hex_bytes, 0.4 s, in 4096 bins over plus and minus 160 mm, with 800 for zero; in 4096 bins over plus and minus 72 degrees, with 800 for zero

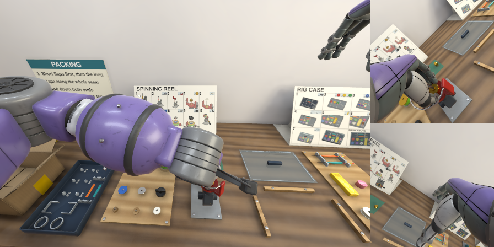R 347 58 334, 0 100 0, 5 0 100, 96, tips 15 -12 123, 21 106 124, 4 106 125, -13 107 122. L 68 354 240, 0 100 0, -35 0 -94, 22, tips 15 -29 124, 24 -65 125, 6 -67 125, -10 -42 56. Base. Head 3 34. Camera 515, 0 56 83, 100 0 0

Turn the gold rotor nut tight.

8008008008008008000008008008008008008008008008008008008008037FD7FA8007FF321C68800800800800800800800800800800800800800800800800800
